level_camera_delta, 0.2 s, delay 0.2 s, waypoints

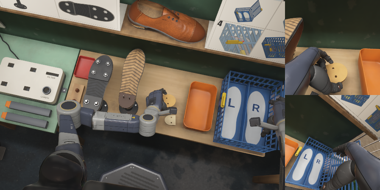R 426 998 212, 0 100 0, 38 0 93, 96, tips 15 -12 123, 21 106 124, 4 106 125, -13 107 122, -28 104 102. L 112 1290 352, 50 86 13, 23 2 -97, 37, tips 16 -11 125, 15 -82 126, 6 -43 69, -10 -41 61, -21 -41 55. Base. Camera 1407, 0 96 28, 100 0 0

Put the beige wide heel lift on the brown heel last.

R500500500500500500500 L491473500500535501486t502496499i500503500m500500500r500500500l500500500 B500500500
